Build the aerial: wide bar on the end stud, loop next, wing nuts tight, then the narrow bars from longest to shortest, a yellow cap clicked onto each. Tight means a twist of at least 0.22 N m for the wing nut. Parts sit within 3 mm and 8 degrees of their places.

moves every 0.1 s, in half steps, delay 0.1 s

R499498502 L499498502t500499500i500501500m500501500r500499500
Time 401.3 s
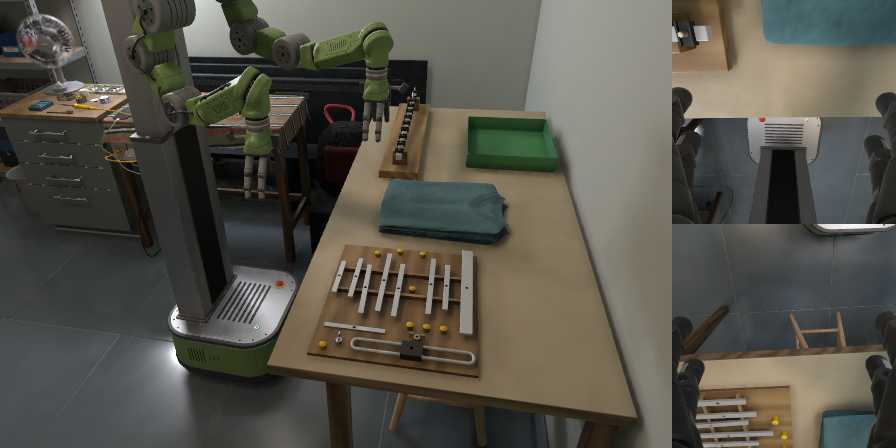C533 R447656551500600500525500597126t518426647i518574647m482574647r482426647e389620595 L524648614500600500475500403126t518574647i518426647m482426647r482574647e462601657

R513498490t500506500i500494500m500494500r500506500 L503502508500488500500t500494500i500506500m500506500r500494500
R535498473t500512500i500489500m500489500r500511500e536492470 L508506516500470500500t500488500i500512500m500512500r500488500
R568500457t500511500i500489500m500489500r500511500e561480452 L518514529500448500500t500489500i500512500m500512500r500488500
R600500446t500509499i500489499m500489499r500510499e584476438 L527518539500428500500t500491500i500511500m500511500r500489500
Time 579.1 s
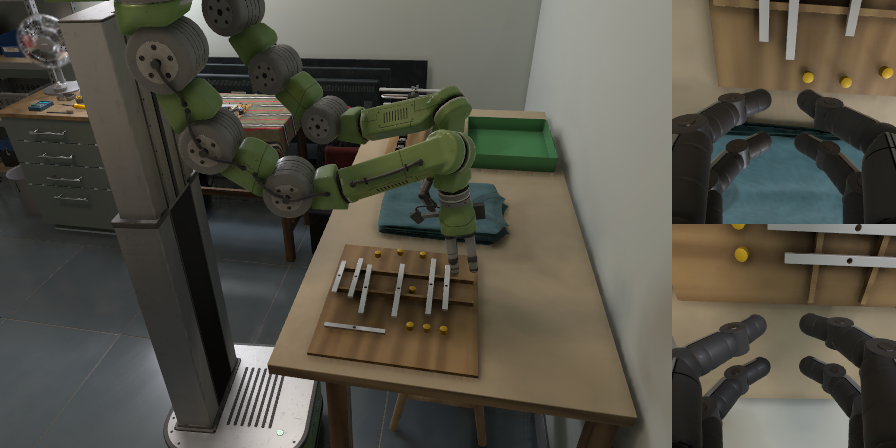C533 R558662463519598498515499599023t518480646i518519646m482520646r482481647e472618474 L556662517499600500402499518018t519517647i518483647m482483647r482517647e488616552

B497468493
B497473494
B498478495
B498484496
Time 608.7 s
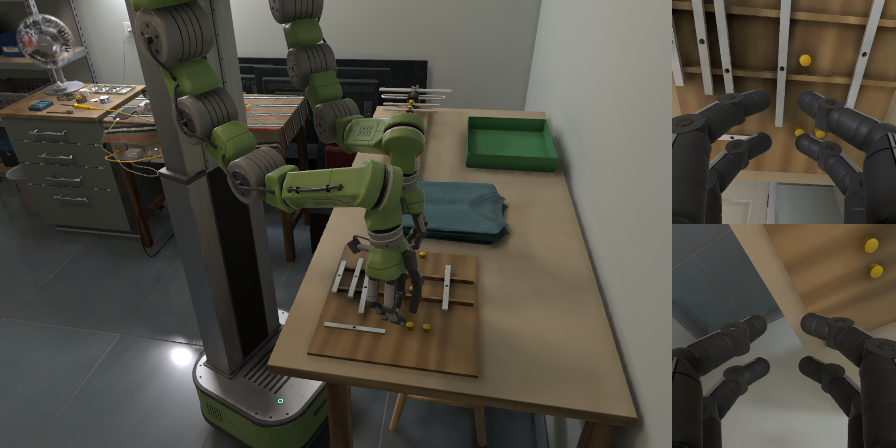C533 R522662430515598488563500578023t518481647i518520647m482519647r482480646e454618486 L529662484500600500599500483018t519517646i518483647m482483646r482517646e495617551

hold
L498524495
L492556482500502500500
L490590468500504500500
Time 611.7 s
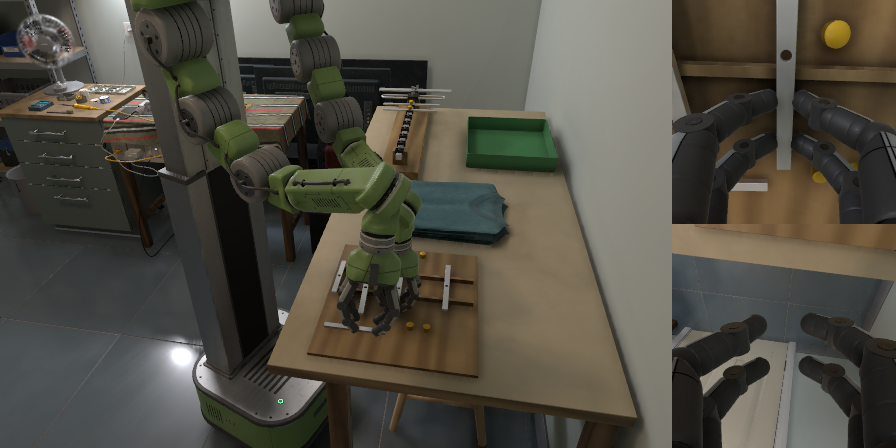C533 R505663423484597481597512481023t518481647i518520647m482519647r482480646e457616483 L526696474500600500598500479008t519512646i518489646m482489646r482512646e496613543

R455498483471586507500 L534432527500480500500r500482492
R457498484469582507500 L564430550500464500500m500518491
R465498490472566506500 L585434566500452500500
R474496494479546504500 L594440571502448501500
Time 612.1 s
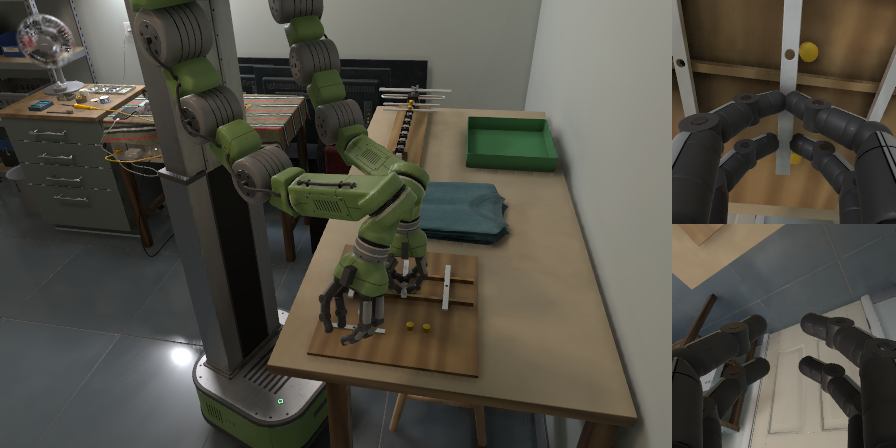C533 R496663418466592479567507426023t518481647i518520647m482519647r482480646e458616482 L532684479501600499600499492000t518507644i518494644m482490646r482512646e497616549

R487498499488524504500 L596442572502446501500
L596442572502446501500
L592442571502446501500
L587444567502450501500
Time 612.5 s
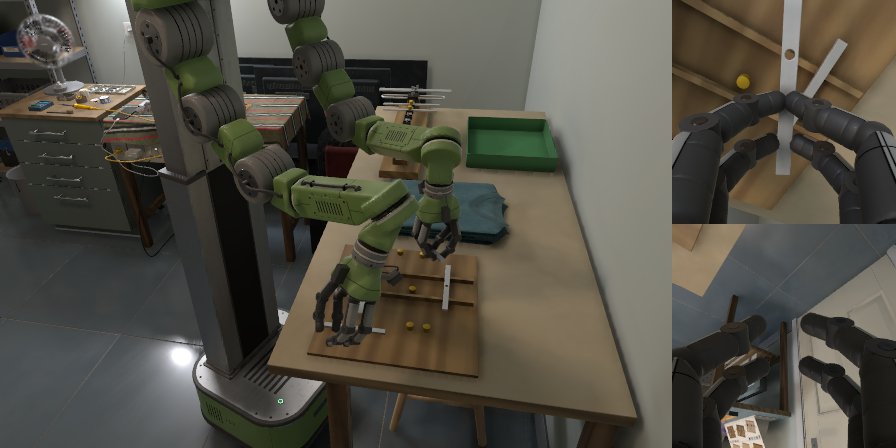C533 R492663417459589478549500413023t518481647i518520647m482519647r482480646e459615481 L551672493500600499596500529000t518507644i518494644m482490646r482512646e504617555

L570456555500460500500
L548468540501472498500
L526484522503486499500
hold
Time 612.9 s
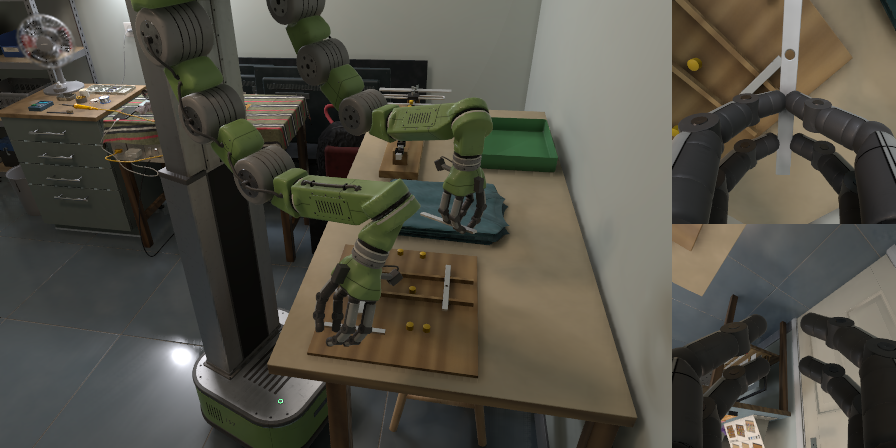C533 R492662417459589477549500413023t518481647i518520647m482519647r482480646e459615481 L566663504500600499583500555000t518507645i518494644m482490646r482512646e512614558

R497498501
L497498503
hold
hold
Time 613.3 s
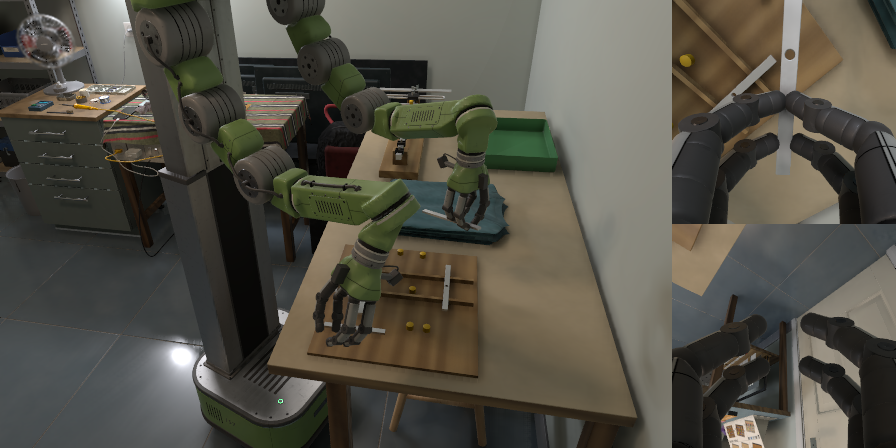C533 R492663417459589477549500413023t518481647i518520647m482519647r482480646e459615481 L567662504501600500582499557000t518507645i518494644m482490646r482512646e513613558

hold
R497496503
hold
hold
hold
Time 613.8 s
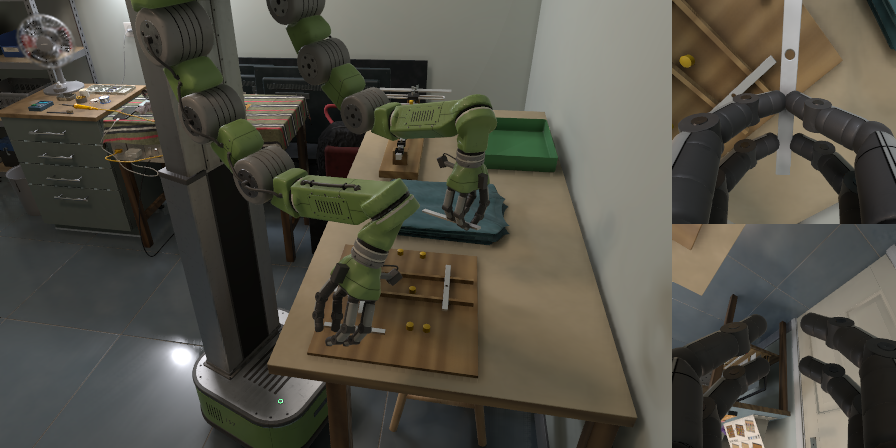C533 R492662417459589477549500413023t518481647i518520647m482519647r482480646e459615481 L567662504501600500582499557000t518507645i518494644m482490646r482512646e513613558

R486498498500498500500 L478508486500510500500
R474498496502496501500 L454522470500524500500
R467500495504494502500 L426536450500540500500
R472498495 L408544436500552500500
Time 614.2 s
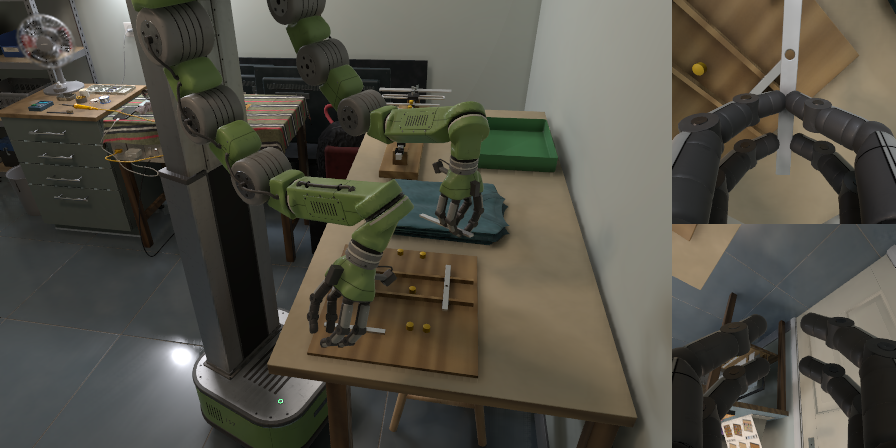C533 R489662416459589477551501414023t518481647i518520647m482519647r482480646e457616481 L562665500501600500588499547000t518507645i518494644m482490646r482512646e510614557

R482498497 L396550428500558500500
R493498501500498500500 L396552427499558502500
L399552430497556501500
L405548432497554501500
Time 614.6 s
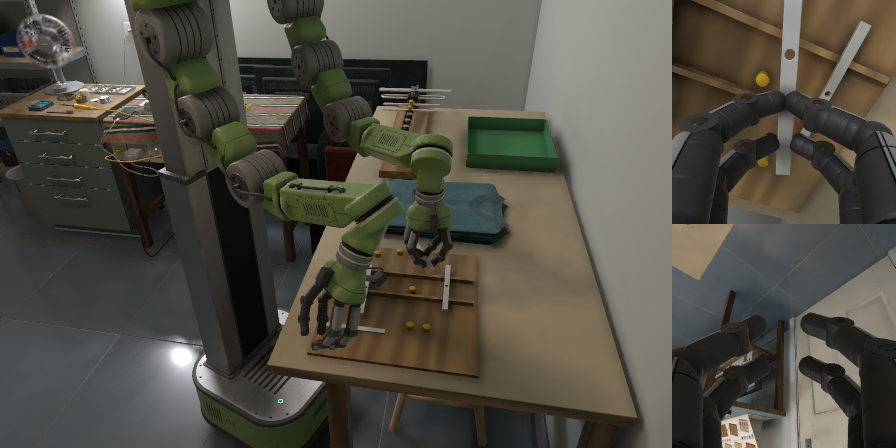C533 R486662415460589477552502415023t518481647i518520647m482519647r482480646e455617482 L541676485500600501600500509000t518507645i518494644m482490646r482512646e502616552

L422538448498544499500
L444524462498532499500
L471512481497516501500
L489502495
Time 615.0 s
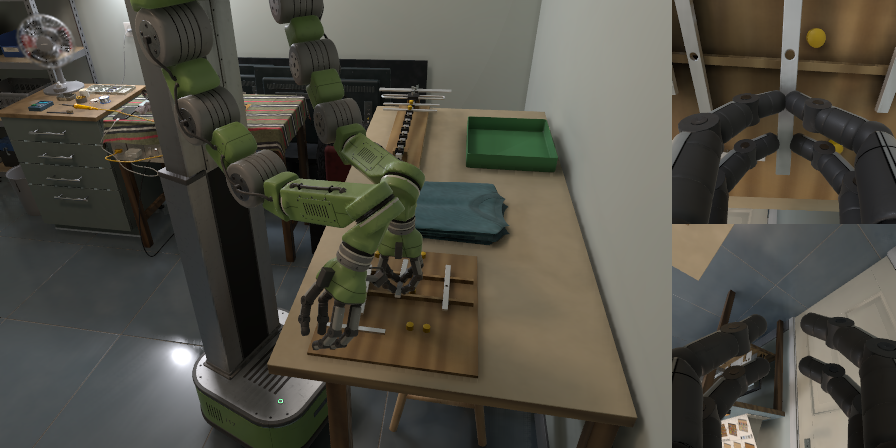C533 R486662415460589477553502415023t518481647i518520647m482519647r482480646e455617482 L527683475501600501598500482000t518507645i518494644m482490646r482512646e495614545

hold
hold
L500516504m500517493
L500532504498500499500
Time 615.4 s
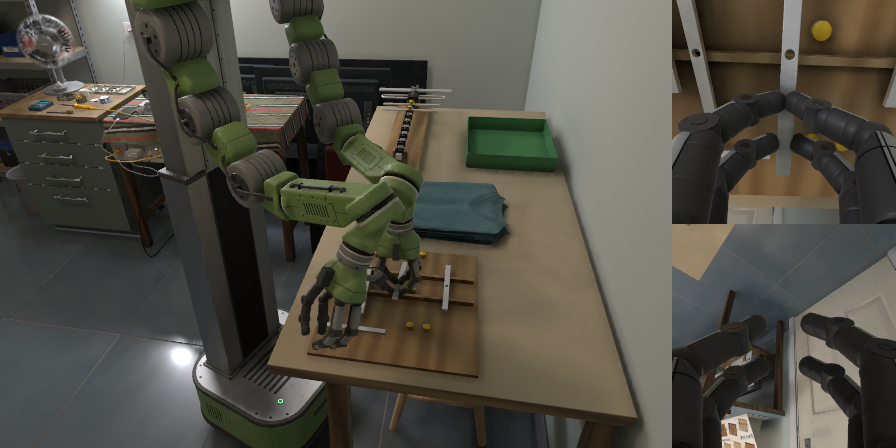C533 R486662416460589477552502415023t518481647i518520647m482519647r482480646e455617482 L526684474500600500598500480000t518507645i518494644m482490646r482512646e495614545

L498538504
L499532502
L498532504
L500528504
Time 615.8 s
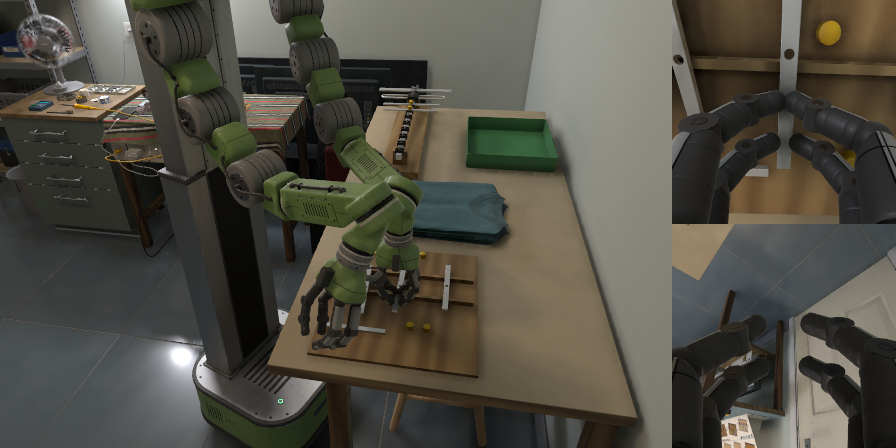C533 R486662415460589477552502415023t518481647i518520647m482519647r482480646e455617482 L526692474500600500598500480000t518507645i518494644m482495645r482507644e495613544

L500516504m500512493
hold
hold
hold
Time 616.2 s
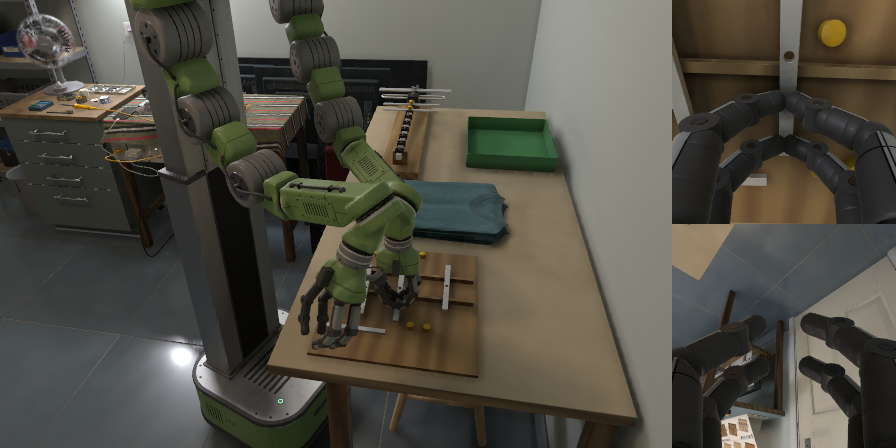C533 R486662416460589477552502415023t518481647i518520647m482519647r482480646e455617482 L526695474500600499598500480000t518507644i518494644m482495644r482506644e496613543

L499498502
hold
R499498502
hold
hold
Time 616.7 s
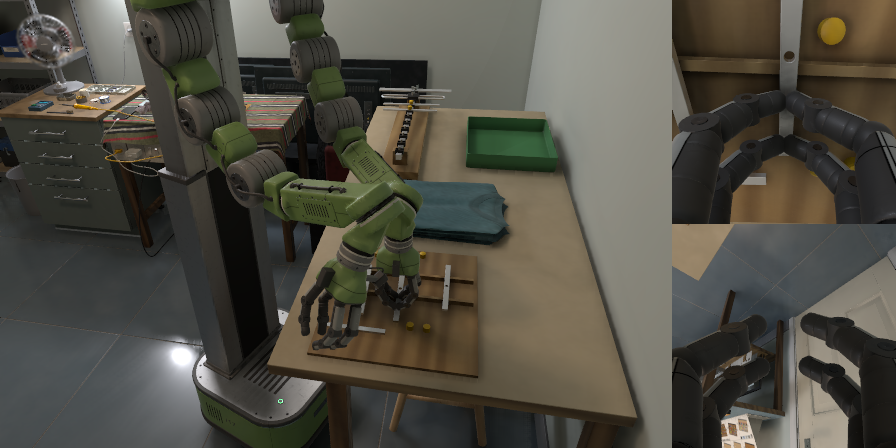C533 R486662415460589477552502415023t518481647i518520647m482519647r482480646e455617482 L526695474500600499598500480000t518507645i518494644m482495644r482506644e496612543

Lt500493496i500513493m500511494r500489494
Lt500498499i500505497m500504498r500496498
Lt500506501i500494501m500492501r500508501
Lt500511502i500487502m500486502r500514503
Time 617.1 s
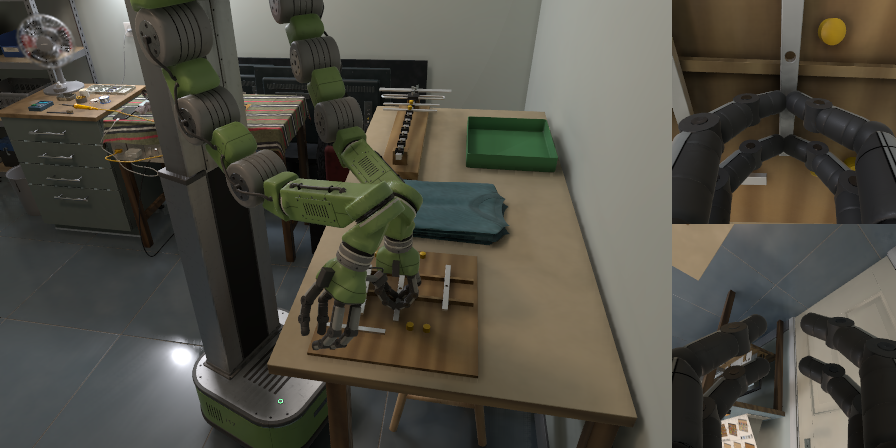C533 R486662415460589477552502415023t518481647i518520647m482519647r482480646e455617482 L526694474500600499598500480000t518508645i518494644m482494644r482506644e496613543

Lt500512503
Lt500509502i500491502m500491502
Lt500503500
Lr500501500
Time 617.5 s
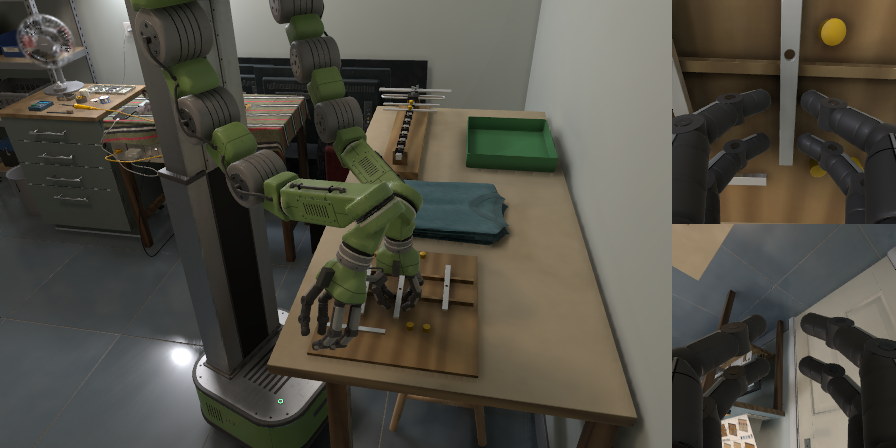C533 R486662415460589477552502415023t518481647i518520647m482519647r482480646e455617482 L526695474500600499598500480022t518520647i518482646m482481646r482519647e496613543

R494498500 L500492504t500499500
R478498486500502500500 L500470506t500499500r500499500
R458498472498504499500 L502452512
R436498456498506499500 L507446520
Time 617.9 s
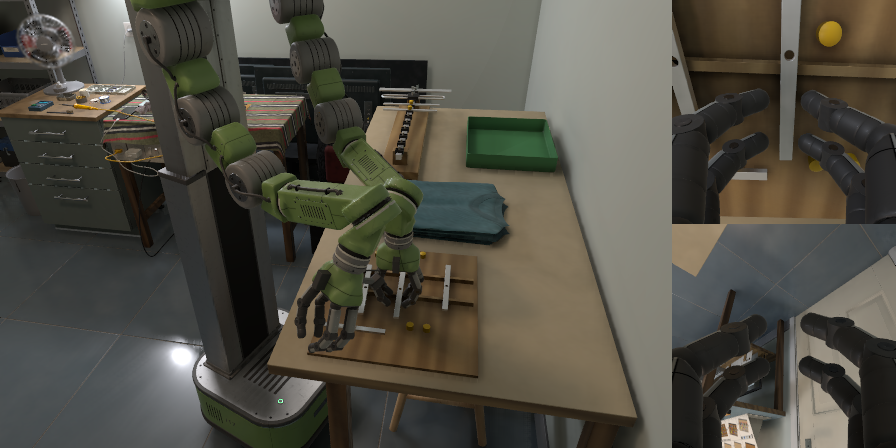C533 R483663413460589478552502414023t518481647i518520647m482519647r482480646e454618481 L526691474500600499598500480022t518519647i518481647m482481647r482519647e495614544

R429498451498504499500 L511456526
R440498458498504499500 L507474520502500501500
R458498472
R479498487
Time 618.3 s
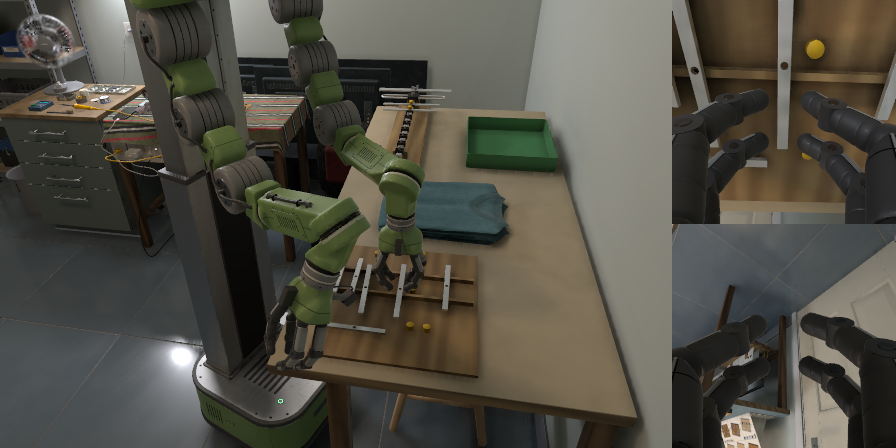C533 R471663404460589478549501413023t518481647i518520647m482519647r482480646e449619478 L528684478500600499598500480022t518519647i518481647m482481647r482519647e495617549

hold
hold
hold
L498512490i500501500
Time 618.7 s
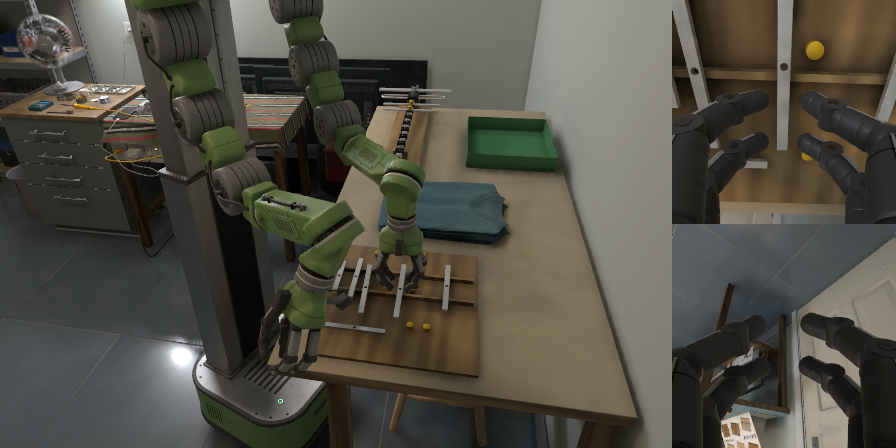C533 R469663402460589478549501413023t518481647i518520647m482519647r482480646e448619477 L528684478500600500598500480022t518519647i518481647m482481647r482519647e495616548

L496528479501500498500t500496499i500507498m500506498r500494498
L495542481t500498500i500502500m500502500r500498500
L496546488t500496499i500505498m500506498r500495498
L499540497t500492497i500511496m500511496r500489496
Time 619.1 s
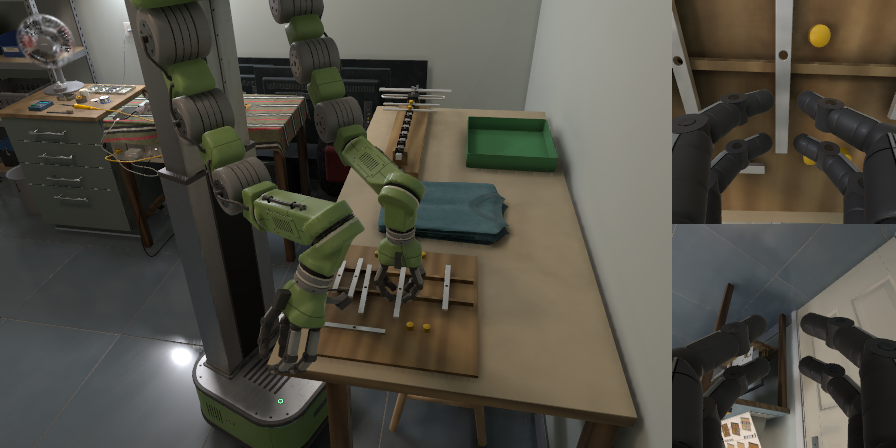C533 R469663402460589478549501413023t518481647i518520647m482519647r482480646e448619477 L527691474500600501598500480016t518517646i518485646m482484646r482516646e496613544

L499528502t500501501i500498501m500499501r500501501
Lt500503501r500504502
R498496504 L500504506t500505502i500491503r500507503
Li500496501
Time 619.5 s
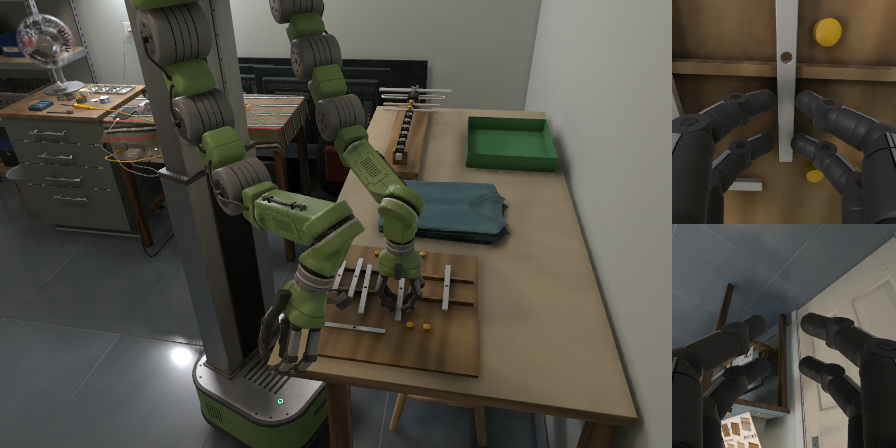C533 R469663403459589478549501413023t518481647i518520647m482519647r482480646e448619477 L527696474500600500598500480015t518516646i518485646m482485646r482515646e497610541

L498498504
R503498503 Lt500497500i500503500m500503500r500497500
R515498511498500499500 Lt500495500i500505500m500505500r500495500
R526496520 Lt500495500i500506500m500505500r500495500
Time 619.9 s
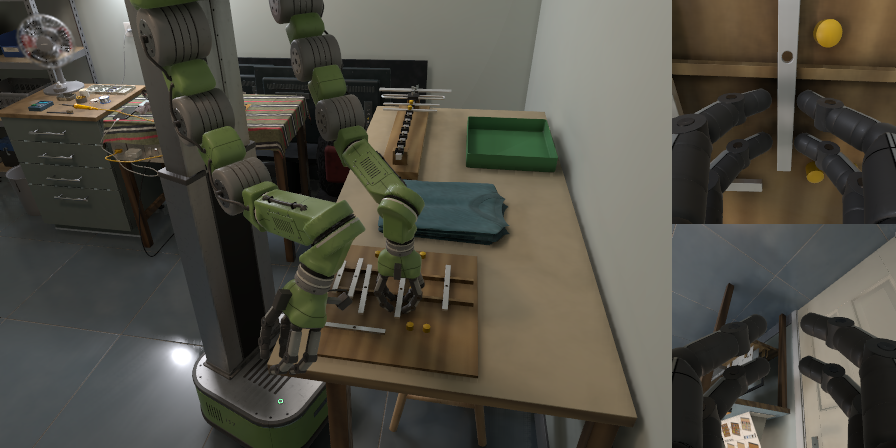C533 R470663403460589478549501413023t518481647i518520647m482519647r482480646e448619477 L527696474501600500598499480016t518516647i518484647m482484647r482515647e497611542

R533496525 Lt500495500i500506500m500505500r500495500
R530496521 Lt500499500i500506500m500501500r500499500
R518496514500502500500 Lt500495498i500507497m500508497r500492497
Lt500490495i500515493m500515493r500485493
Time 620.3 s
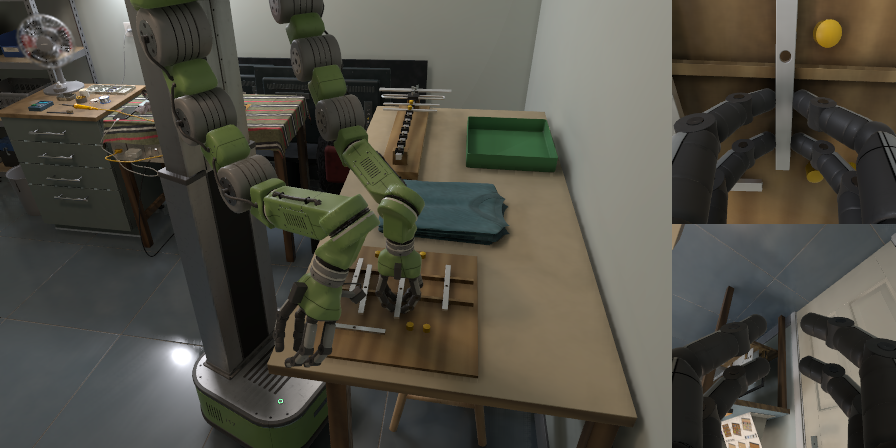C533 R476662406460589477549500413023t518481647i518520647m482519647r482480646e450618478 L527696474501600500598500480009t518513647i518488648m482487647r482513647e497611542

R501494503 Lt500485493i500520490m500521490r500479490
L499494502i500519490
L500472504t500487494m500519491r500481491
L507446509500496500500
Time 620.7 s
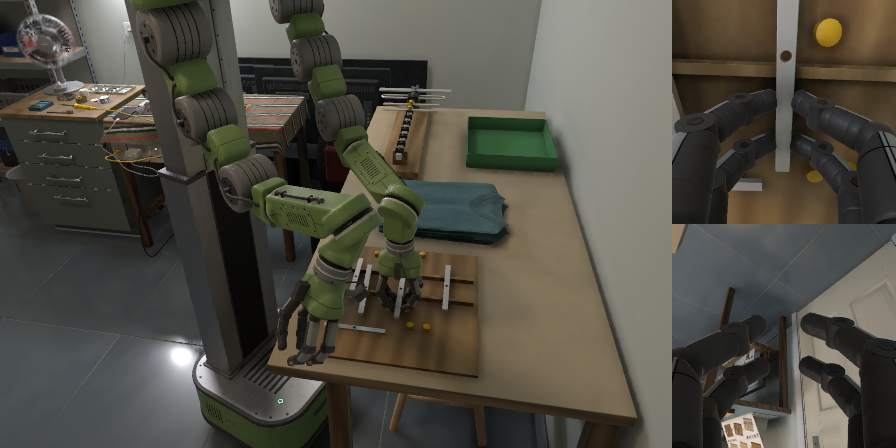C533 R476662406459589478548500412023t518481647i518520647m482519647r482480646e451618478 L527696474500600500598500480006t518511646i518489647m482489646r482511646e497611542

L533432529500482500500
L561432551500464500500
L581436566500452500500
L591438573502448501500
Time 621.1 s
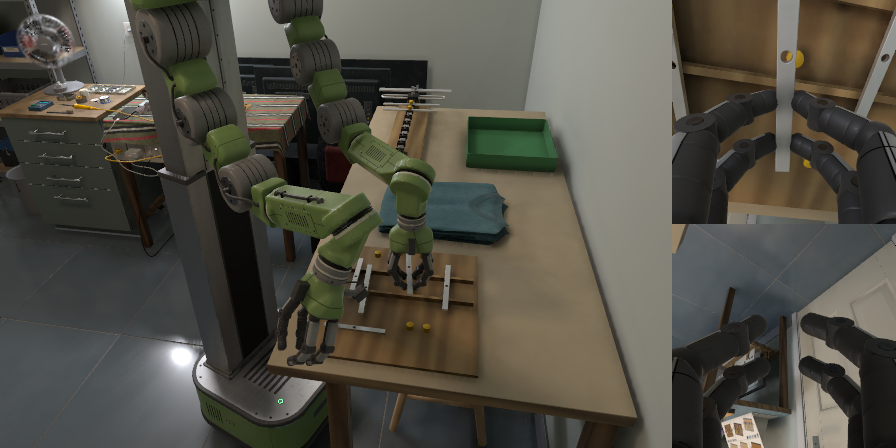C533 R476662406459589478548500412023t518481647i518520647m482519647r482480646e451618478 L533684478501600500600499492006t518511646i518489646m482489646r482511646e498615548

L595440574502446501500
L595442574502446501500
L589442572502448501500
L584446569503450499500
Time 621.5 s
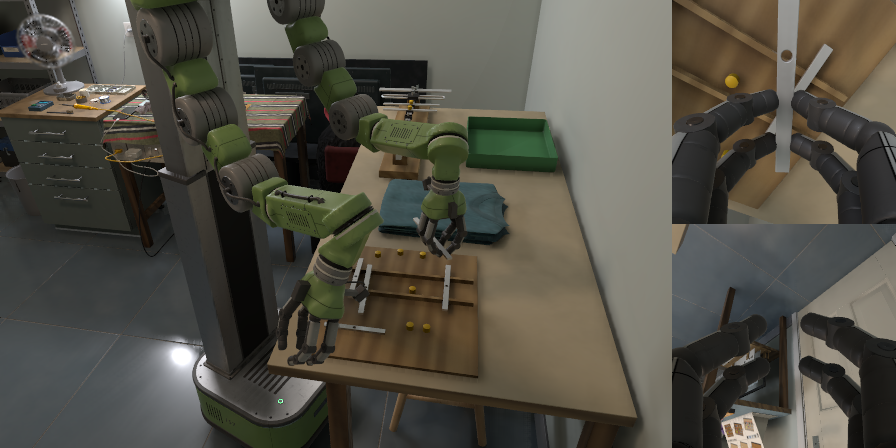C533 R477662406459589478548500412023t518481647i518520647m482519647r482480646e451618478 L555671495500600500594500533006t518511646i518489646m482489646r482511646e505616555

L568456556503460499500
L548468540502472501500
L525482523502484501500
hold
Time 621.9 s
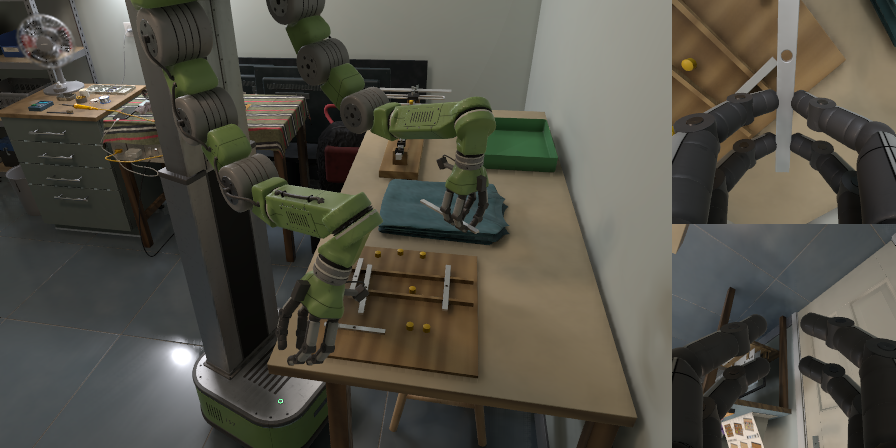C533 R476662407459589478548500412023t518481647i518520647m482519647r482480646e451618478 L567663505500600500583500556006t518511646i518489646m482489646r482511646e512613558

hold
hold
L499498502
B500500501
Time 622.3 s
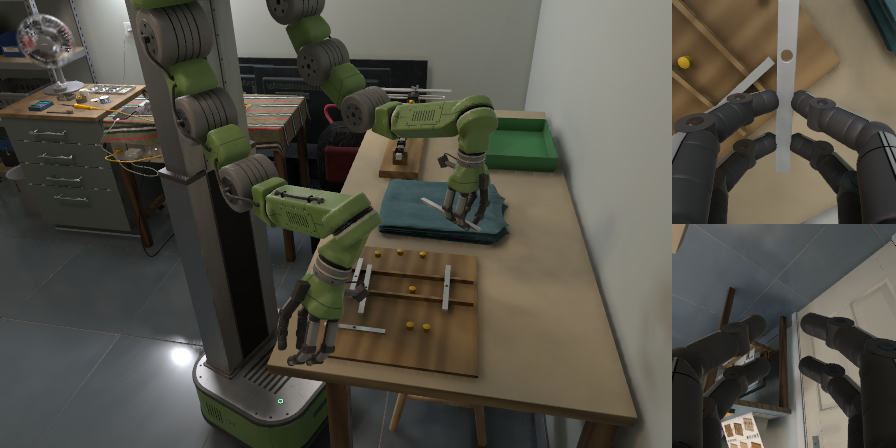C533 R476662406459589478548500412023t518481647i518520647m482519647r482480646e451618478 L568662505500600501582499557006t518511646i518489646m482489646r482511646e513612558

B500503508
B500509522
B500517537
R502494510 B499523551
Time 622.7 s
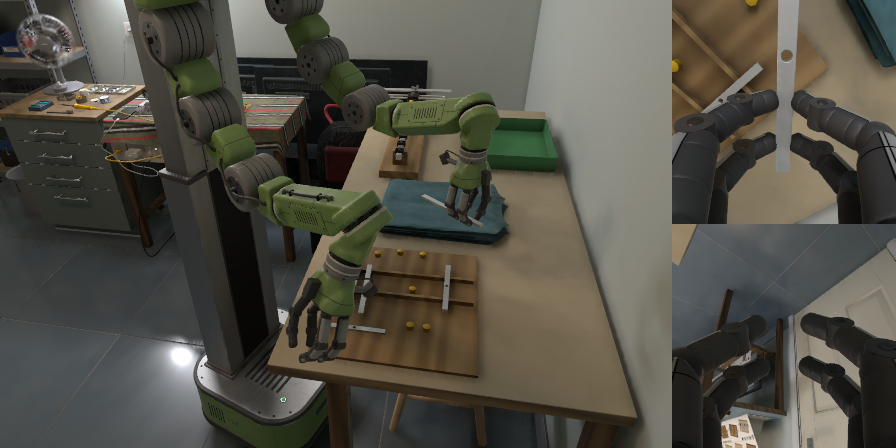C533 R483662410461589477551500414023t518481647i518520647m482519647r482480646e454618480 L571662511501600502580498560006t518511646i518489646m482489646r482511646e514612561

B499528563
B498531571
B498532575
B498532574
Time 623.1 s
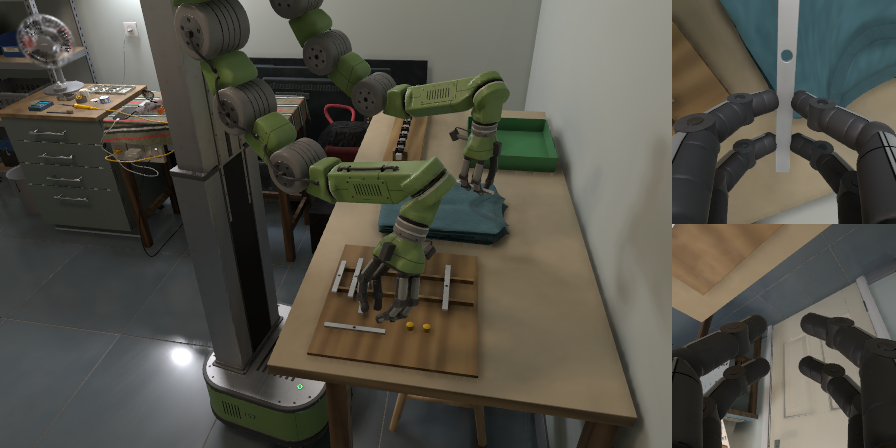C533 R518662434465589469566500425023t518481647i518520647m482519647r482480646e474618495 L585663550500600501567499574006t518511646i518489646m482489646r482511646e519612586

B498530570
B499526562
B499521552
B500516538
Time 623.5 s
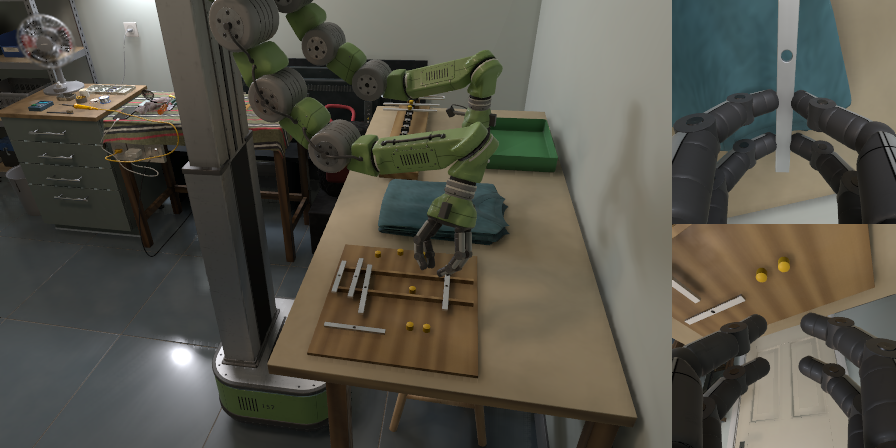C533 R547662464472588463579500439023t518481647i518520647m482519647r482480646e493618517 L591662591500600501552499585006t518511646i518489646m482489646r482511646e520612614

B500510522
hold
hold
hold
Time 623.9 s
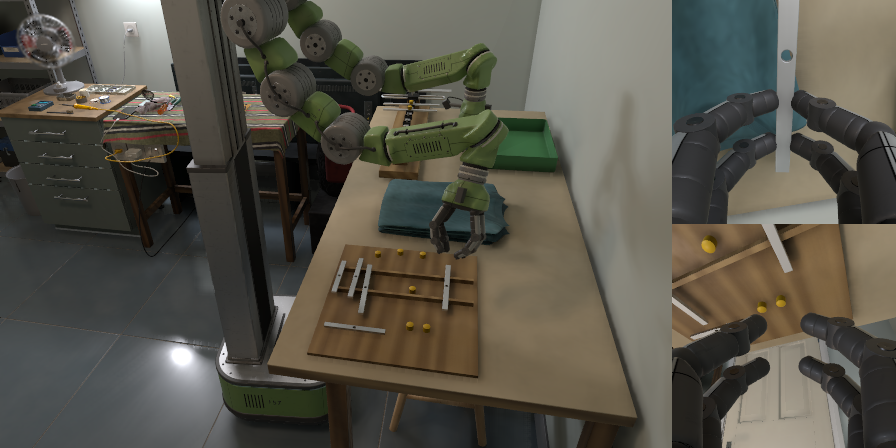C533 R555661475474588461583500444023t518481647i518520647m482519647r482480646e500618526 L592663604500600501547500588006t518511646i518489646m482489646r482511646e518612625

hold
hold
hold
R496502500506486502500
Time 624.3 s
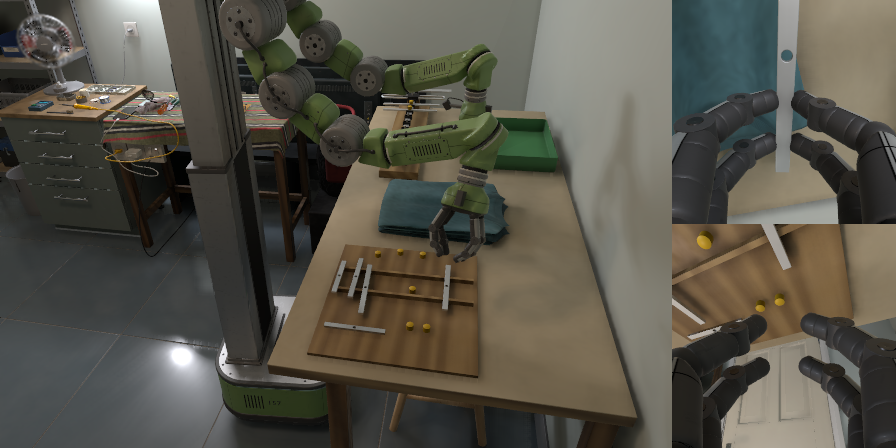C533 R555662473474589462583500444023t518481647i518520647m482519647r482480646e500618526 L592662602500600501547499588006t518511646i518489646m482489646r482511646e519612625

R490510492516468504500 L497498503498500499500
R486520481523448507500
R484526476527432507500
R480528474527424507500
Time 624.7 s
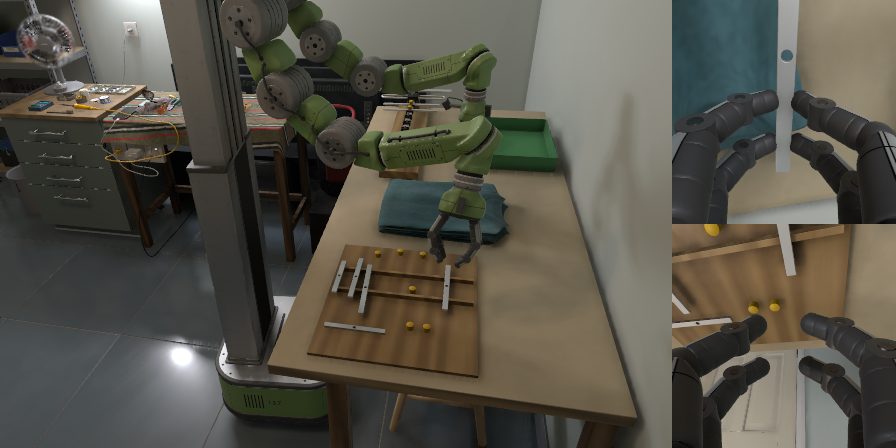C533 R553665471480592466594509468023t518481647i518520647m482519647r482480646e497619524 L592662603500600500547500588006t518511646i518489646m482489646r482511646e518613625

R480528474526420504500
R481528477524420504500
R481528477521418502500
R482528475518418499500
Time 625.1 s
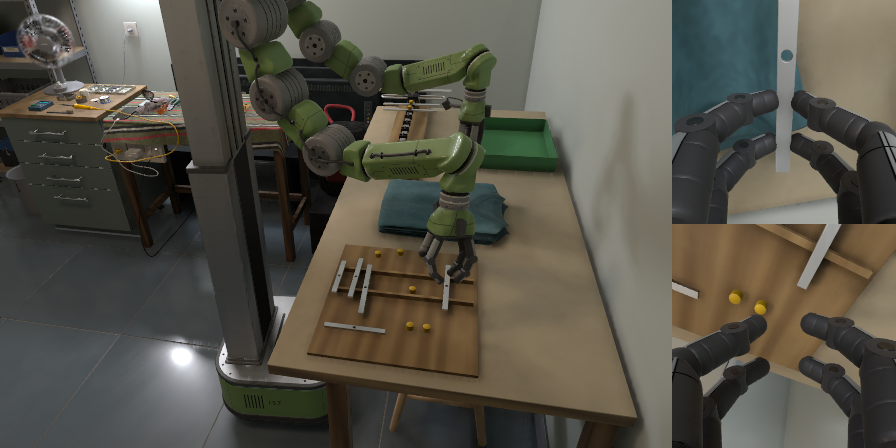C533 R550672466493597477596513526023t518481647i518520647m482519647r482480646e490622521 L591662603500600500547500588006t518511646i518489646m482489646r482511646e518613625

R480530474517416496500
R480530474513416495500 Li500518492
R482530475510416491500
R483528478506418490500
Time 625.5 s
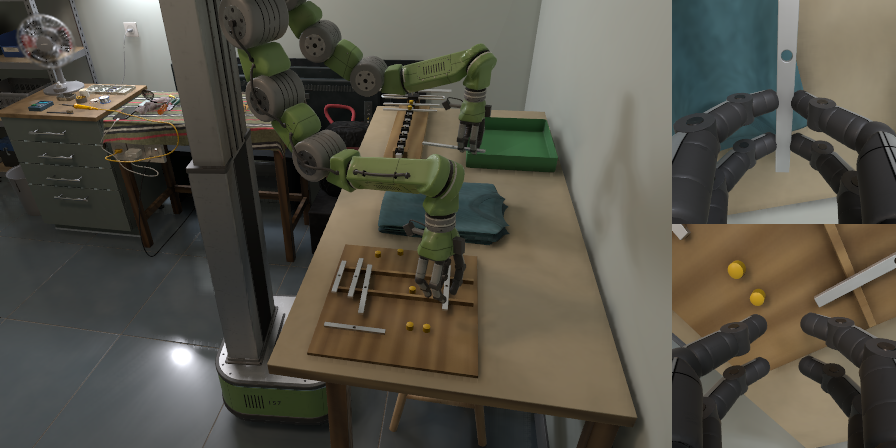C533 R547678460506599488564505577023t518481647i518520647m482519647r482480646e485624518 L591662603500600500547500588006t518511646i518489646m482489646r482511646e518613625

R483526478505424489500
R485520483502440490500
R490512487499458491500
R493506495498478495500
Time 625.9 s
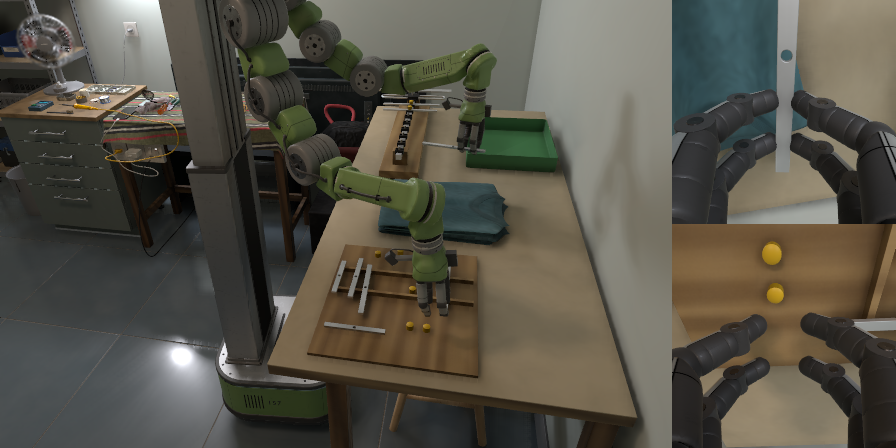C533 R545683456517599496524500597023t518481647i518520647m482519647r482480646e481624515 L591662603500600500547500588007t518511646i518489646m482489646r482511646e518613625

hold
hold
R498496504500500500500
hold
hold
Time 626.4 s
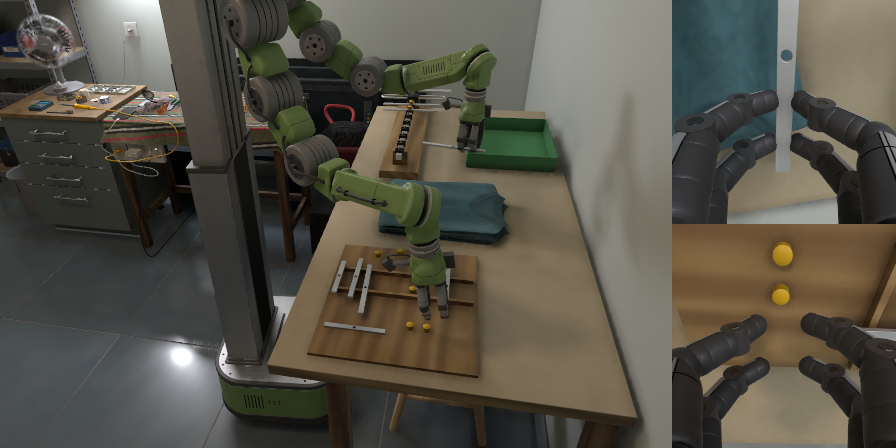C533 R545684456519598498514500599023t518481647i518520647m482519647r482480646e480624514 L591662603500600500547500588007t518511646i518489646m482489646r482511646e518613625

R498516499
R498536499
R497546501
R499544502
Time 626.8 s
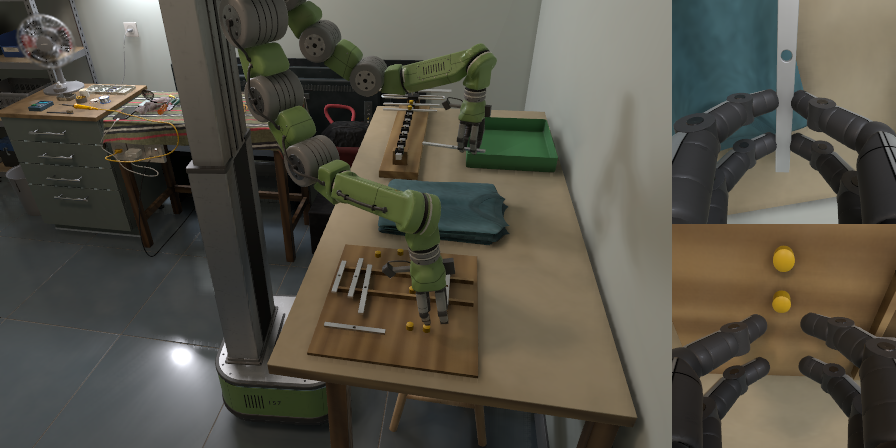C533 R544689455519598498514499599023t518481647i518520647m482519647r482480646e480625514 L591662603500600500547499588007t518511646i518489646m482489646r482511646e518613625

R499536502
R499524502
R497512503
hold
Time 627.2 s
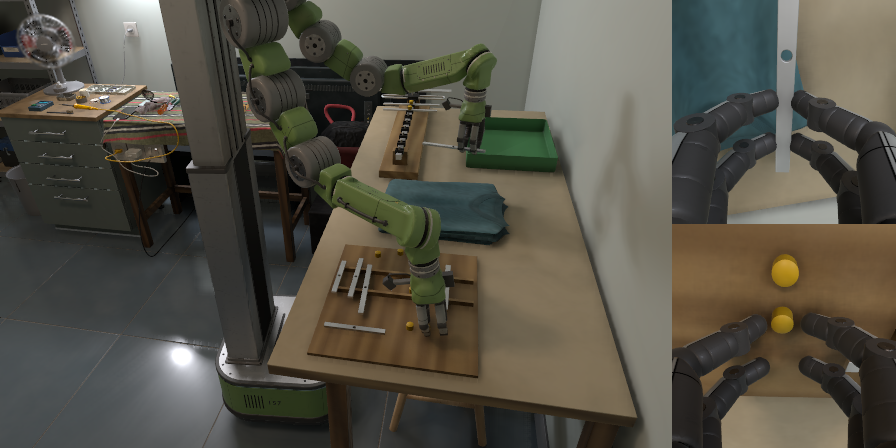C533 R545696455519598498514499599023t518481647i518520647m482519647r482480646e481625513 L592662602500600501547499588007t518511646i518489646m482489646r482511646e518613625

hold
hold
Rt500503500i500497500m500497500r500502500 L493498497
Rt500505500i500495500m500495500r500504500 L487498495499498502500i500516492m500517492r500482491
Rt500505500 L488498497
